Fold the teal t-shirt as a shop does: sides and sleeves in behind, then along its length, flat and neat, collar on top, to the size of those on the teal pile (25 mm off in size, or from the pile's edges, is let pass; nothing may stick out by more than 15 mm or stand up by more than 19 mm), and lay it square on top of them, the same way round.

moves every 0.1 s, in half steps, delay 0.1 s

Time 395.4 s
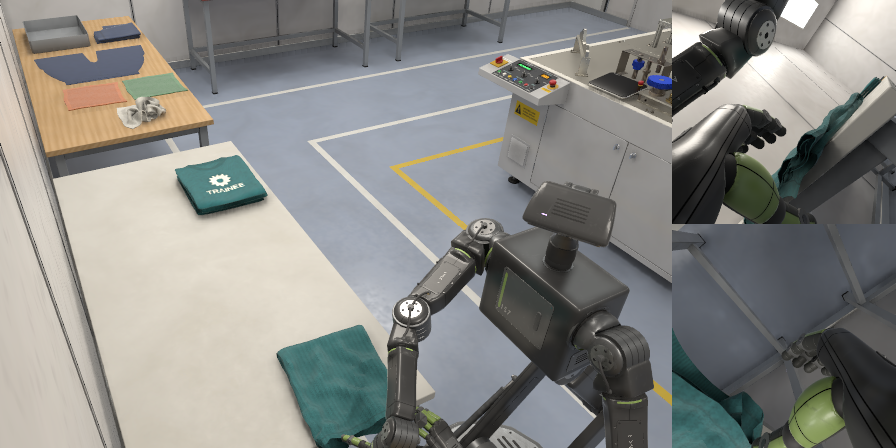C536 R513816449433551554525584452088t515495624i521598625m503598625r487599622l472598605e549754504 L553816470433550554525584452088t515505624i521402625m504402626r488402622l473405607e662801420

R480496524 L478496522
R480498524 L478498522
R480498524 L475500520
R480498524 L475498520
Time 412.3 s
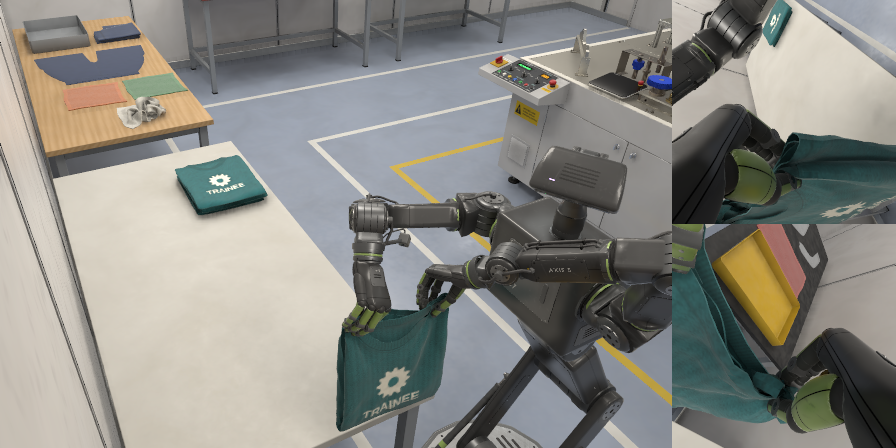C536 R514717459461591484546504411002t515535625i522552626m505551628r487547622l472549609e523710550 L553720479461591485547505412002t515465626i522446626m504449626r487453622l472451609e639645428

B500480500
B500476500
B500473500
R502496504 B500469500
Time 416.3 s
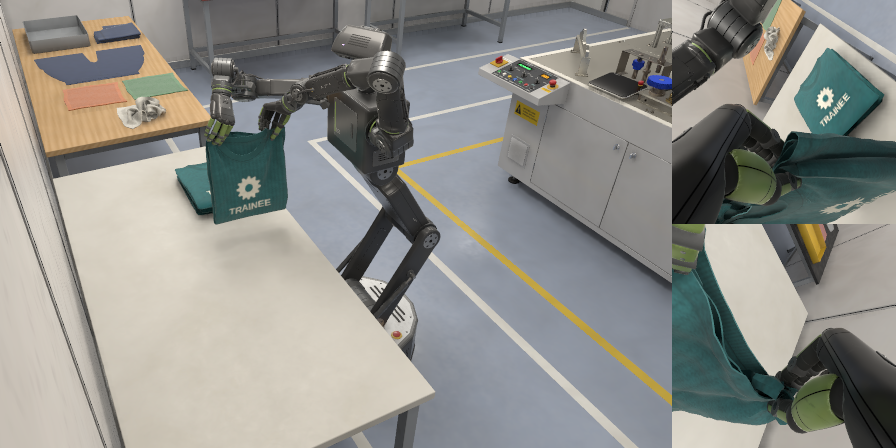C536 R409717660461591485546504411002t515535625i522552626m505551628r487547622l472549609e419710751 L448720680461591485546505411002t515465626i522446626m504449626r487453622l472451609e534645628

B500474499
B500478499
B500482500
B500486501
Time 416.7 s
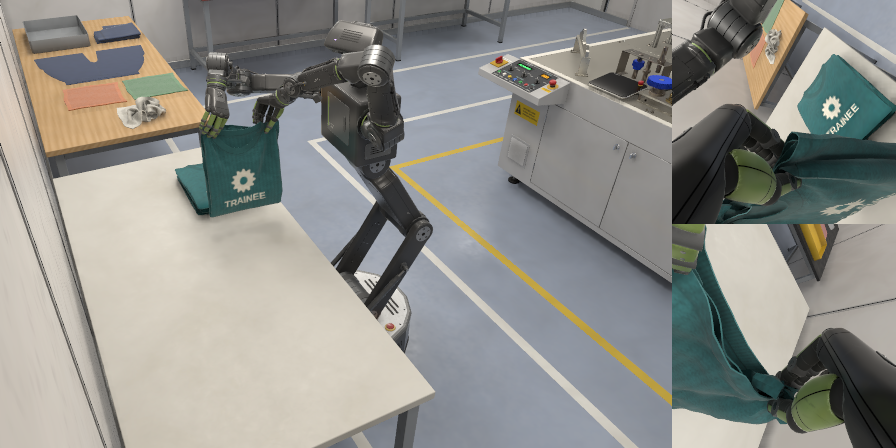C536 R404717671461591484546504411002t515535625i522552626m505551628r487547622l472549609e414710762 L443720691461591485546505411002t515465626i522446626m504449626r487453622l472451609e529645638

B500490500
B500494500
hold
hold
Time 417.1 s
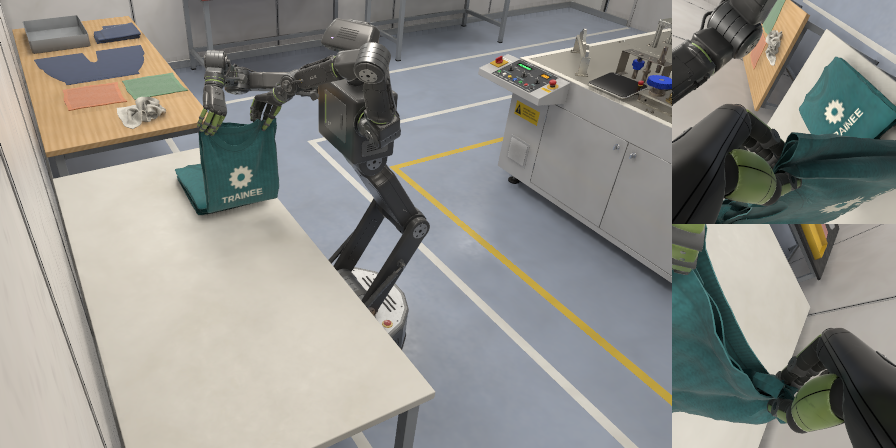C536 R402717675461591484546504411002t515535625i522552626m505551628r487547622l472549609e412710766 L441720695461591485546505411002t515465626i522446626m504449626r487453622l472451609e527645643

hold
hold
hold
hold
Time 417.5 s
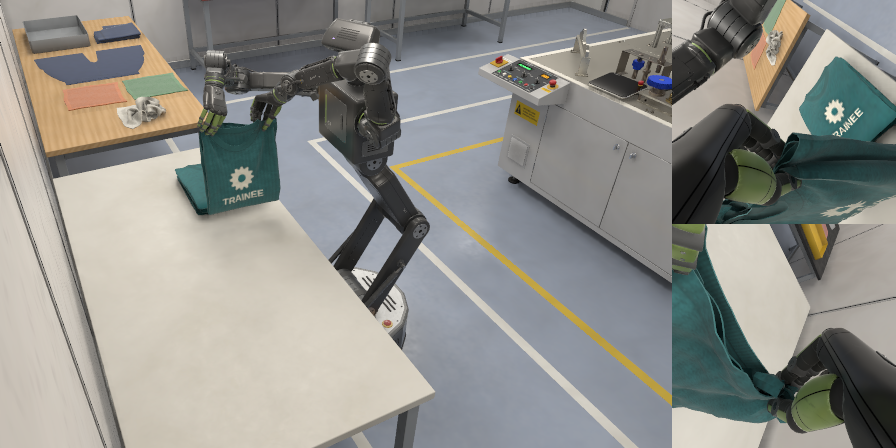C536 R402717675461591485546505411002t515535625i522552626m505551628r487547622l472549609e412710766 L441720694461591485546505411002t515465626i522446626m504449626r487453622l472451609e527645643

hold
hold
hold
hold
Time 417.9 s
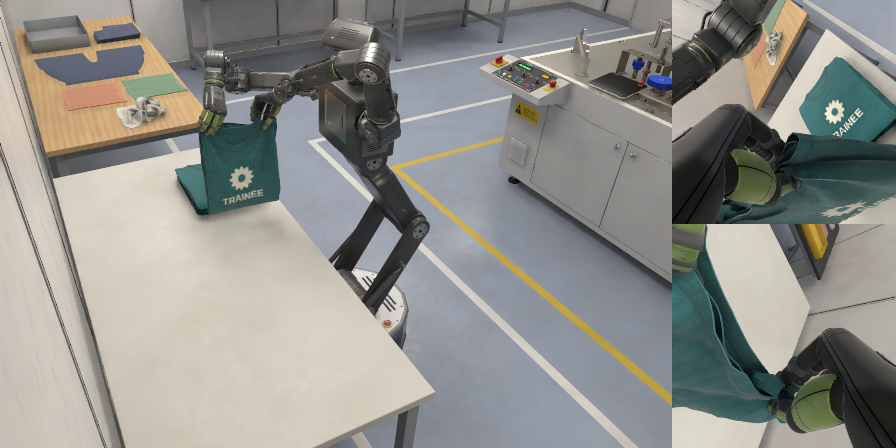C536 R402717675461591485546504411002t515535625i522552626m505551628r487547622l472549609e412710766 L441720695461591485546505411002t515465626i522446626m504449626r487453622l472451609e527645643

hold
hold
B500498500
B500489500
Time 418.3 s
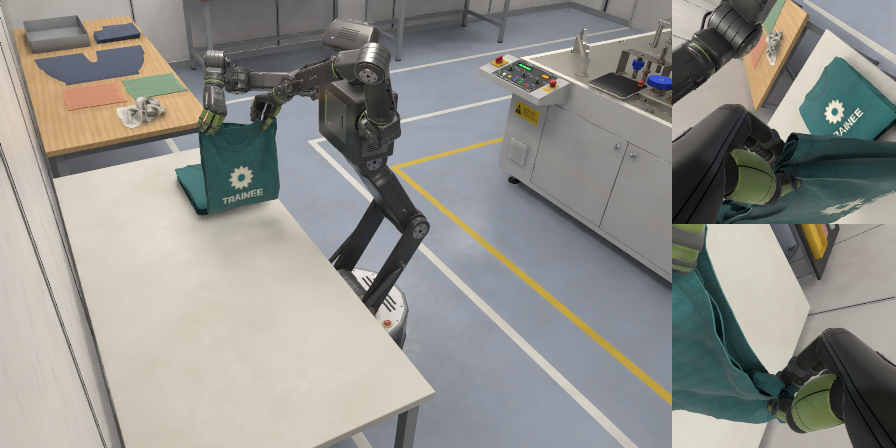C536 R402717675461591485546505411002t515535625i522552626m505551628r487547622l472549609e412710766 L441720695461591485546505411002t515465626i522446626m504449626r487453622l472451609e527645643

B500475501
B500462502
B499456502
B499457501
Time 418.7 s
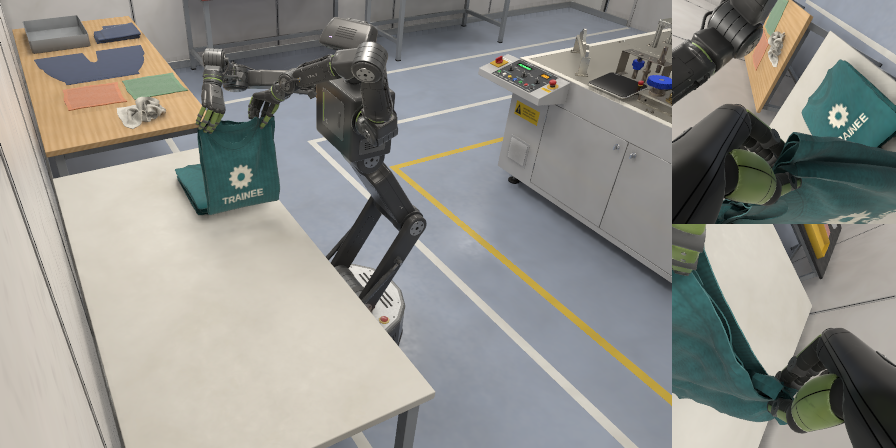C536 R399717681461591485546505411002t515535625i522552626m505551628r487547622l472549609e407710774 L437720701461591485546506412002t515465626i522446626m504449626r487453622l472451609e522645652

B500465501
B500480501
hold
hold
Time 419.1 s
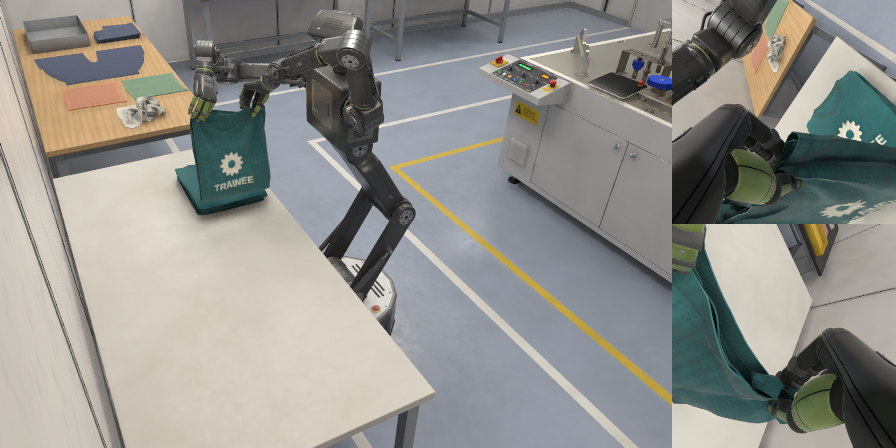C536 R390717699462591483546503411002t515535625i522552626m505551628r487547622l472549609e400710787 L428720719461591484547504412002t515465626i522446626m504449626r487453622l472451609e516645665

hold
hold
hold
hold
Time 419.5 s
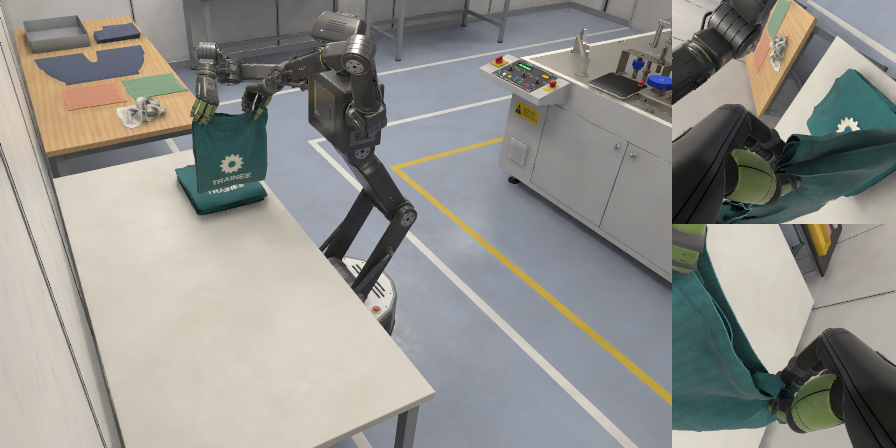C536 R392717694461591485546505412002t515535625i522552626m505551628r487547622l472549609e400710786 L431720714461591485547506412002t515465626i522446626m504449626r487453622l472451609e517645664

hold
hold
hold
hold
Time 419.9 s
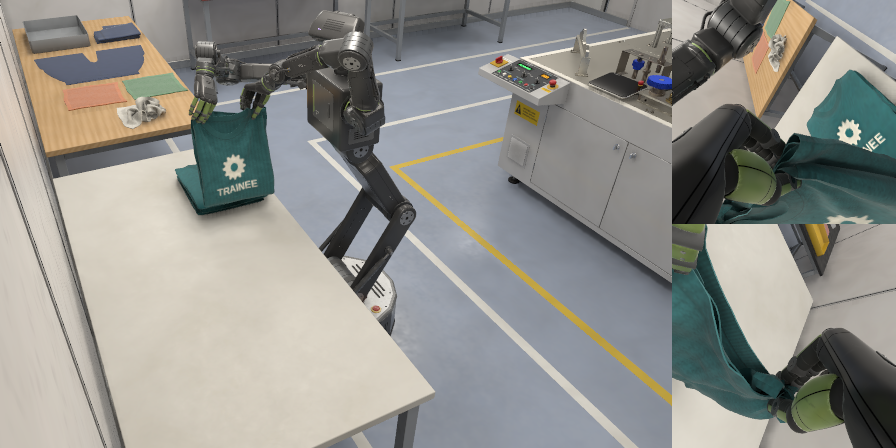C536 R391717696461591484546504411002t515535625i522552626m505551628r487547622l472549609e400710787 L430720716461591484547505412002t515465626i522446626m504449626r487453622l472451609e516645665

hold
hold
hold
hold
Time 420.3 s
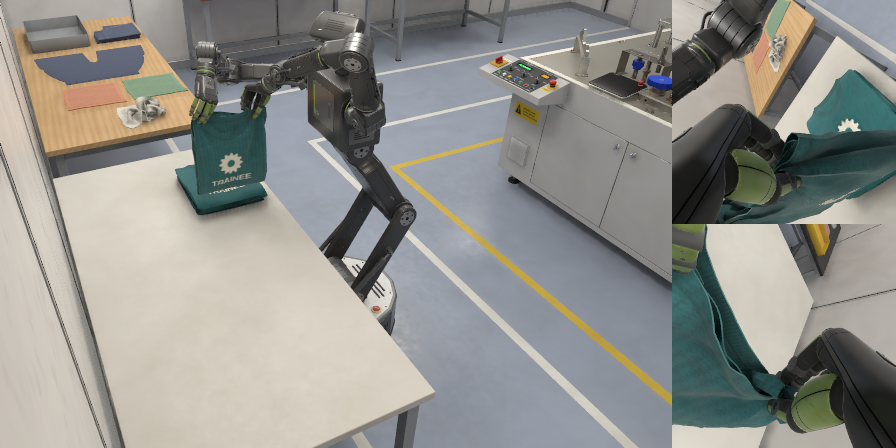C536 R391717696461591484546505412002t515535625i522552626m505551628r487547622l472549609e400710787 L430720716461591484547505412002t515465626i522446626m504449626r487453622l472451609e516645664

hold
hold
hold
R502498502
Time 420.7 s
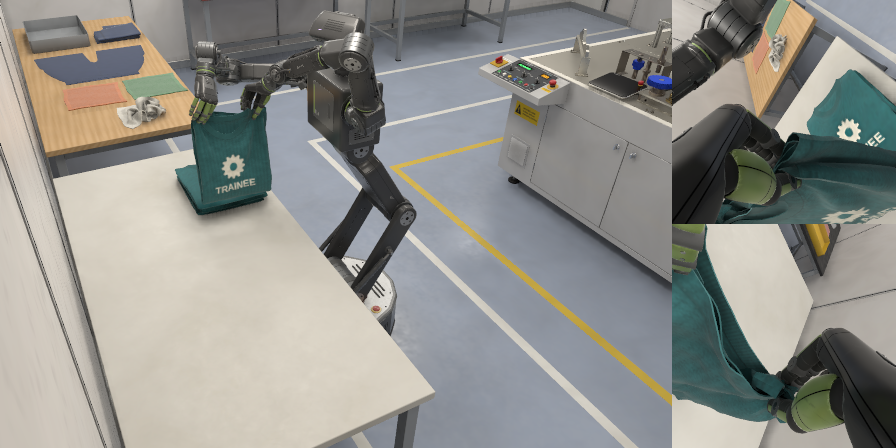C536 R391717696461591484546505411002t515535625i522552626m505551628r487547622l472549609e400710787 L430720716461591484547505412002t515465626i522446626m504449626r487453622l472451609e516645664

hold
hold
hold
hold
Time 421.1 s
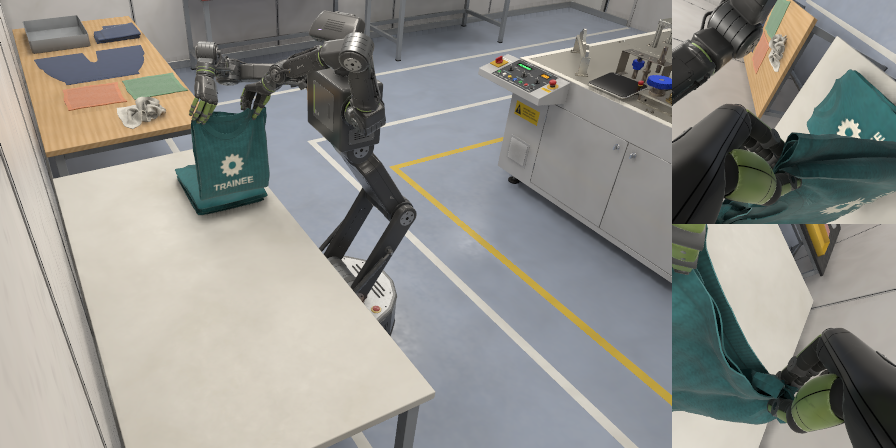C536 R391717696461591484546504412002t515535625i522552626m505551628r487547622l472549609e400710787 L430720716461591484547505412002t515465626i522446626m504449626r487453622l472451609e516645664

hold
hold
hold
hold
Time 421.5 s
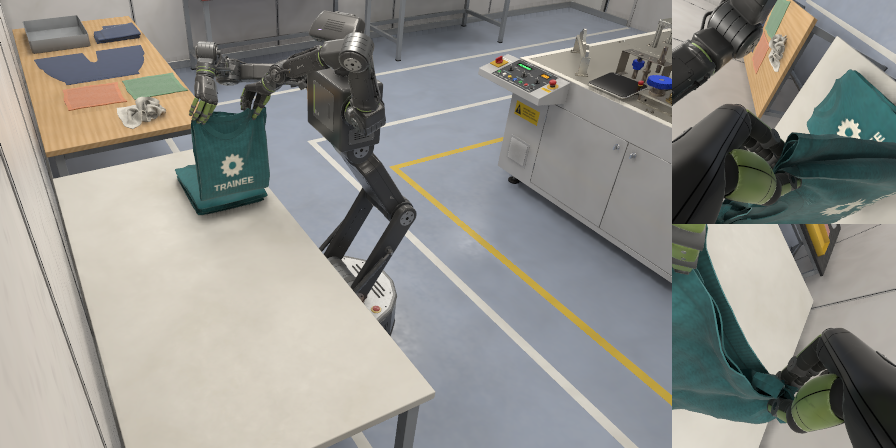C536 R391717696461591484546505411002t515535625i522552626m505551628r487547622l472549609e400710787 L430720716461591484547505412002t515465626i522446626m504449626r487453622l472451609e516645664

hold
hold
hold
hold
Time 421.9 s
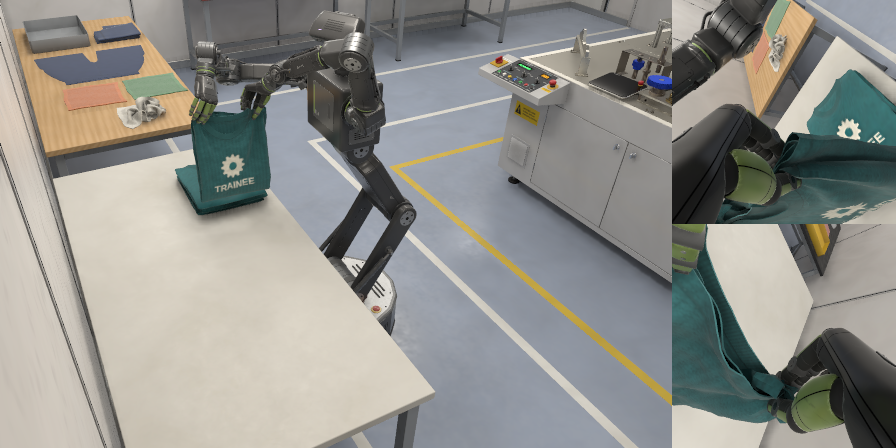C536 R391717696461591484546504411002t515535625i522552626m505551628r487547622l472549609e400710787 L430720716461591484547505412002t515465626i522446626m504449626r487453622l472451609e516645664

hold
hold
hold
hold
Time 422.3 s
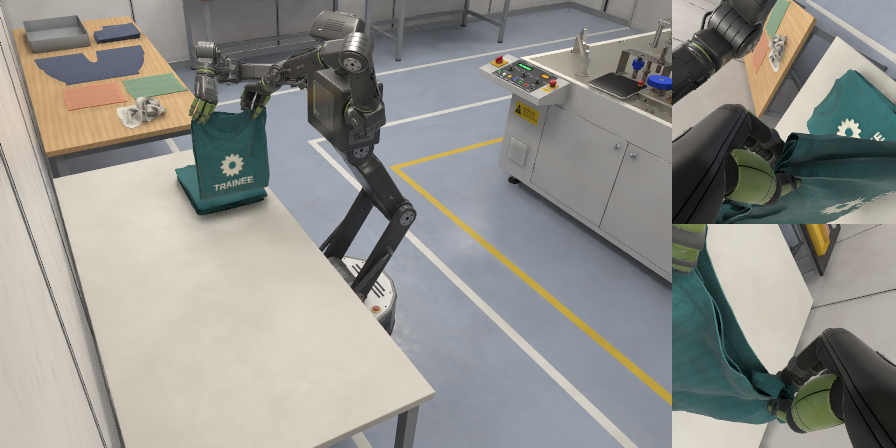C536 R391717696461591484546504411002t515535625i522552626m505551628r487547622l472549609e400710787 L430720716461591484547505412002t515465626i522446626m504449626r487453622l472451609e516645664

hold
hold
hold
R502500502496500498500 L500502504496500498500
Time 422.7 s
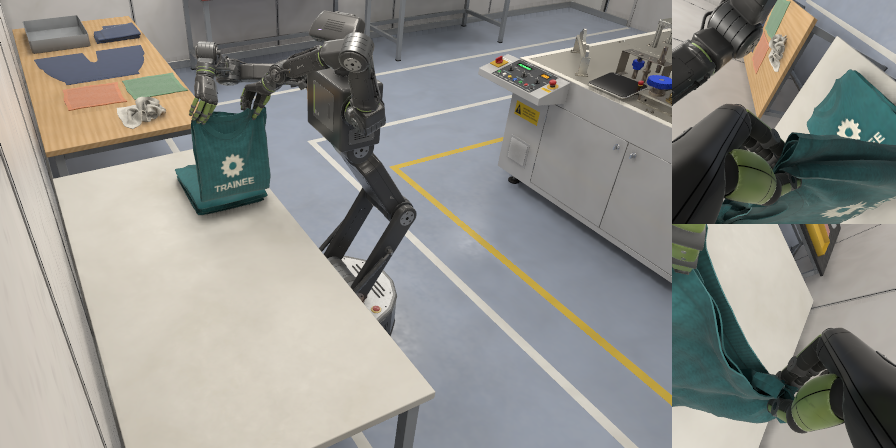C536 R391717696461591484546504411002t515535625i522552626m505551628r487547622l472549609e400710787 L430720716461591484547505412002t515465626i522446626m504449626r487453622l472451609e516645664

R502504504490498495500 L501506508490498495500
R501510508483498491500 L499508512483498491500e478488534
R501512510479498490500 L499508512477498490500e473492534
R501510508477498490500 L499508510477498488500e470494532
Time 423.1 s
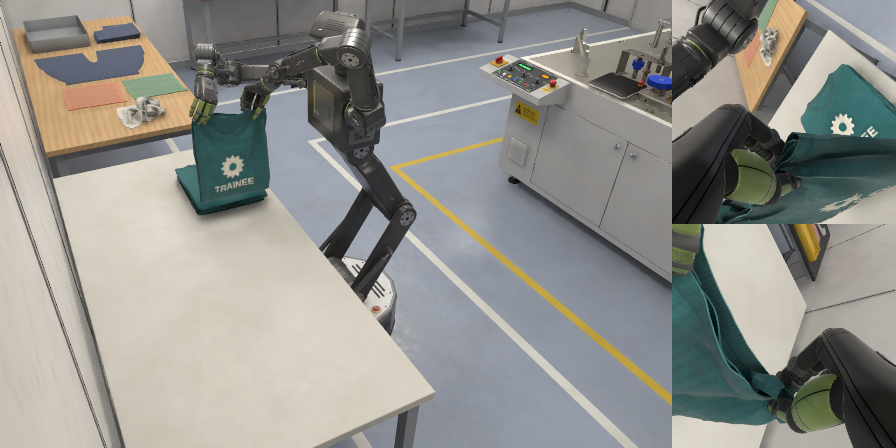C536 R391718696465591478547497412002t515535625i522552626m505551628r487547622l472549609e400714790 L430722717465591478547497412002t515465626i522446626m504449626r487453622l472451609e514643669

R500508504477498490500 L500508506477498490500e472498526
R500506502481498491500 L502506502481500491500
R502504500487500493500 L502502500487500493500
hold
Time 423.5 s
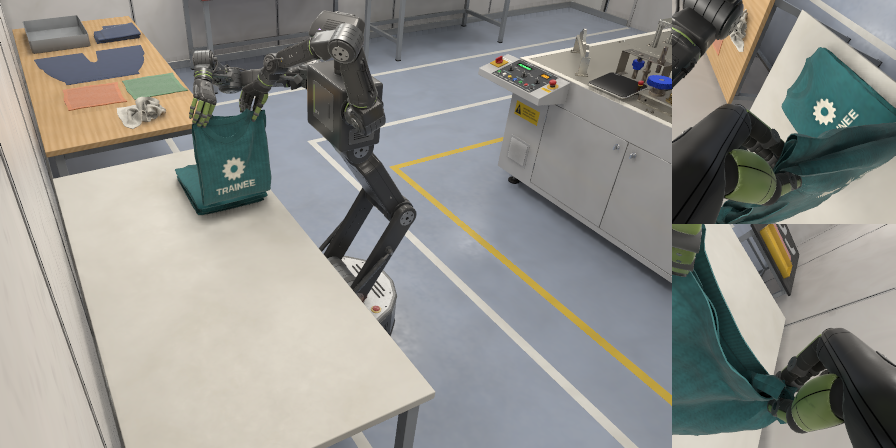C536 R391720697472589463547479414002t514535625i522552626m505551628r487547622l472549609e400722796 L429724718473589463547478414002t515465626i522446626m504449626r487453622l472451609e508643675

R504498500498500498500
hold
hold
hold
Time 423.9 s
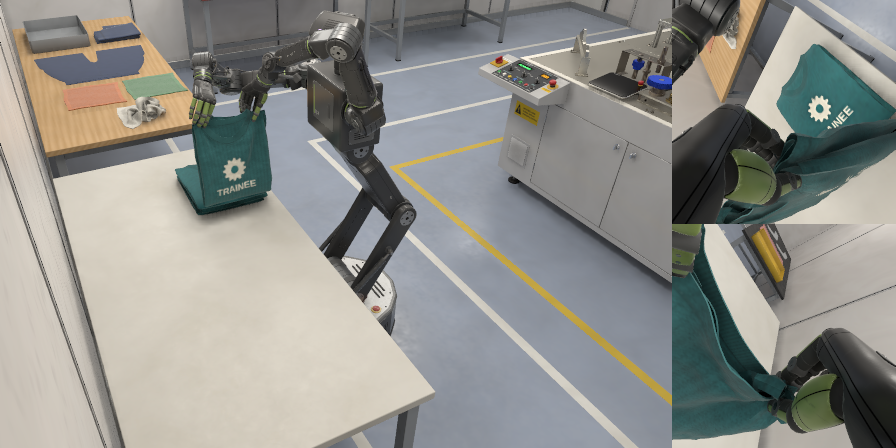C536 R391721697474588460546475415002t514535625i522552626m505551628r487547622l472549609e400724797 L429724718474588461546476415002t515465626i522446626m504449626r487453622l472451609e508643676

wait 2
L504498498
hold
R504496500
hold
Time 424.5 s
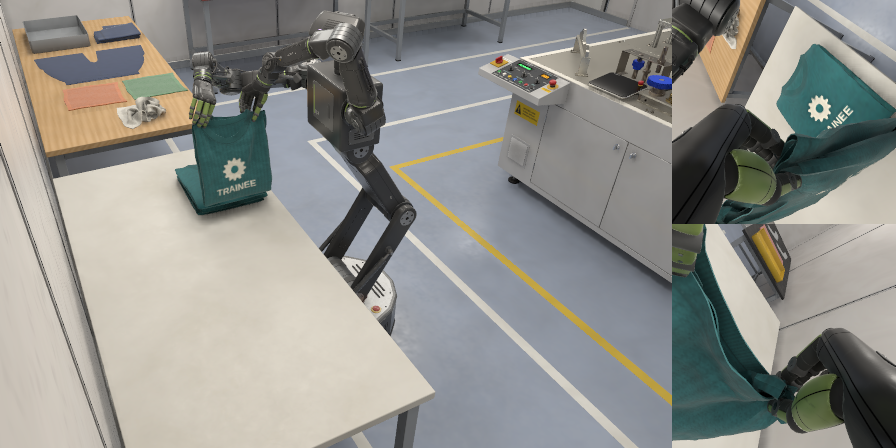C536 R391721697474588460546475415002t514535625i522552626m505551628r487547622l472549609e400724797 L429724717474588461546476415002t515465626i522446626m504449626r487453622l472451609e508643676

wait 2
R504498498
L504498498 B500499500
R506498496 L506498496 B500497500
R506498494 L506498494 B500496500
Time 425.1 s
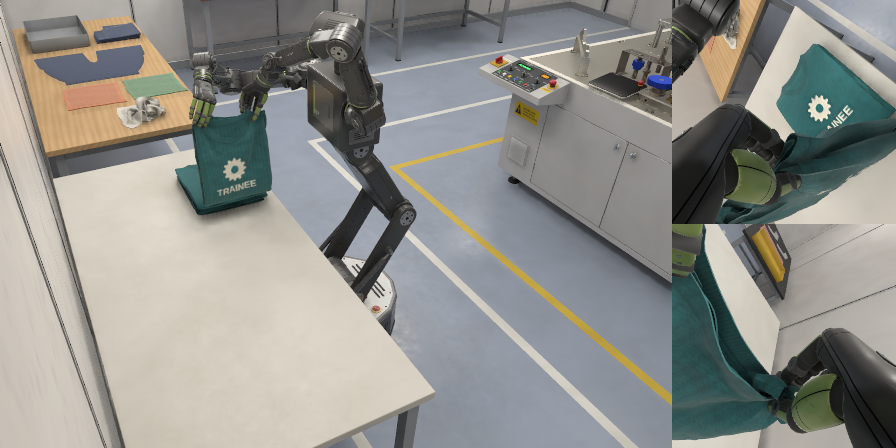C536 R391721696474588460546475415002t514535625i522552626m505551628r487547622l472549609e400724797 L430724717474588461546476415002t515465626i522446626m504449626r487453621l472451609e508643676

R506498494 L506498494498500500500 B500495500
R507496491 L507498491 B500494500
R509496487 L509498489 B500493500
R509498487 L511498487 B500493500
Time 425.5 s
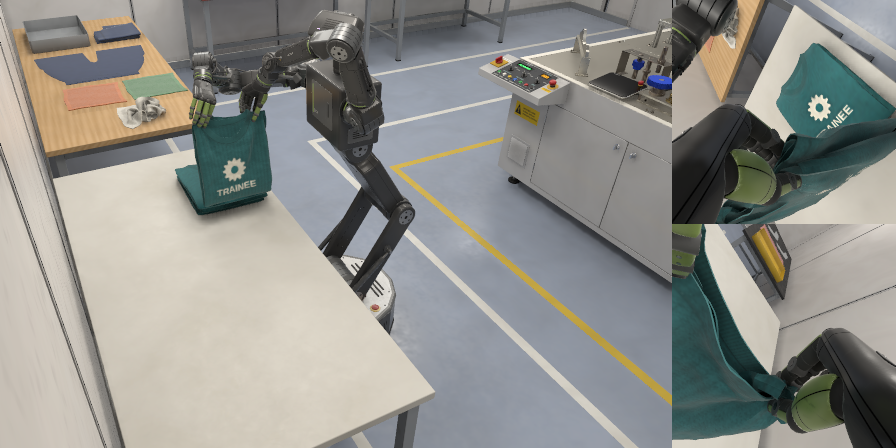C536 R391721696474588460546475415002t514535625i522552626m505551628r487547622l472549609e399724797 L429724717474588460546475415002t515465626i522446626m504449626r487453621l472451609e508643677

R511498485 L511498485 B500492500
R513496481 L513498483 B500490500
R513496481 L513498481 B500489500
R511498483 L513496481 B500489499
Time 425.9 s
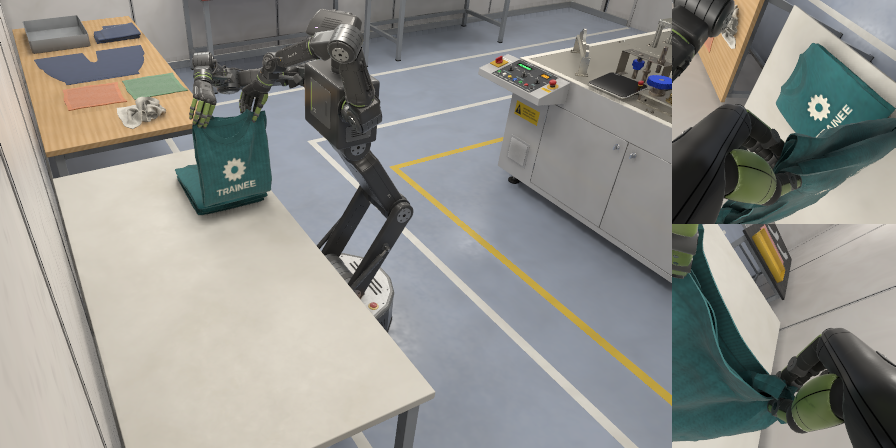C536 R391721696474588461547475415002t514535625i522552626m505551628r487547622l472549609e397723797 L430724717474588460546475415002t515465626i522446626m504449626r487453621l472451609e508643677

R513498481 L512498479 B500488499
R516498477 L514498477 B500487500
R516498475 L514498477 B500486500
R516496475 L516496477 B500486500
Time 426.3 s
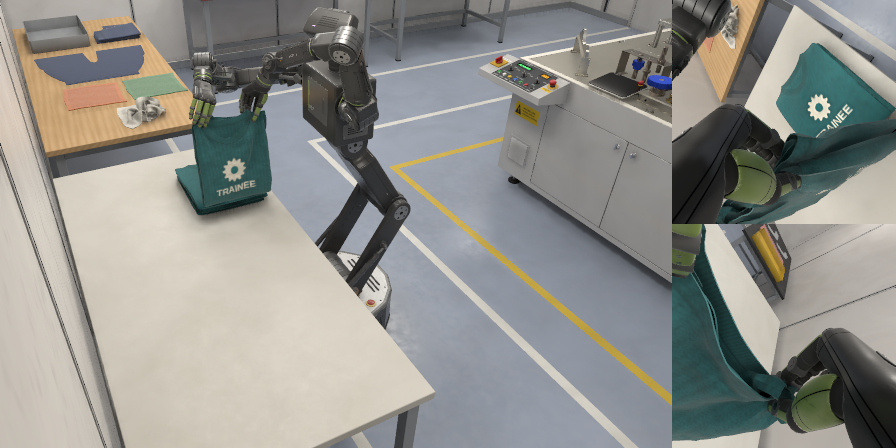C536 R391721696474588461546475415002t514535625i522552626m505551628r487547622l472549609e395722798 L430724717474588460546475415002t515465626i522446626m504449626r487453621l472451609e509645677

R514496477 L516496475 B500485500
R516498475 L516498473e519506481 B500485500
R516498473 L516498473e521506482 B500484500
R518496473 L516496473 B500484500
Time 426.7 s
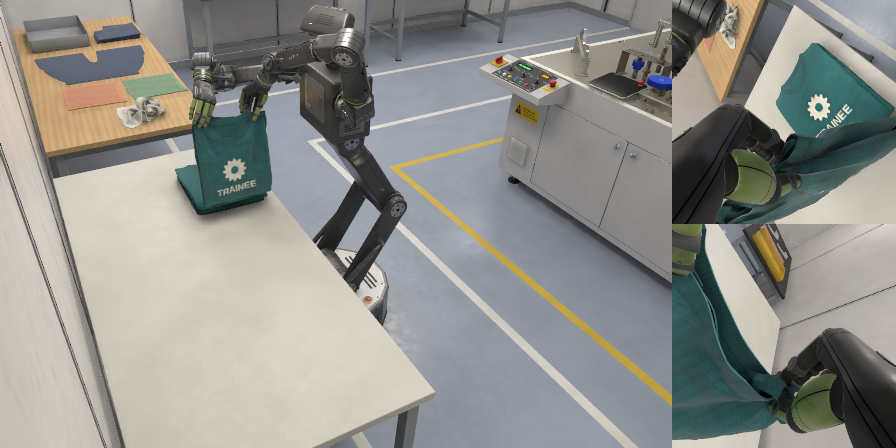C536 R391721696474588461546476415002t514535625i522552626m505551628r487547622l472549609e393721799 L430724717474588460546475415002t515465626i522446626m504449626r487453621l472451609e511646678

R518498473 L516498473 B500483500
R518498473 L518498473 B500483500
R516498473 L518498473 B500483500
R516496471 L516498473 B500483499
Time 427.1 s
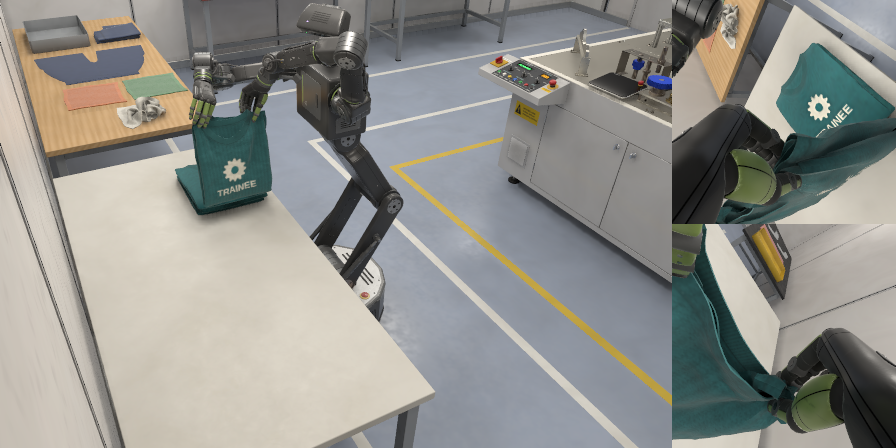C536 R391721696474588461546476415002t514535625i522552626m505551628r487547622l472549609e391720800 L430724717474588461546476415002t515465626i522446626m504449626r487453621l472451609e512649679

R518496471 L516498471e523512482 B500483499
R518496473 L518496471 B500484500
R518498475 L518496475 B500484500
R516498473 L518498473 B500484500
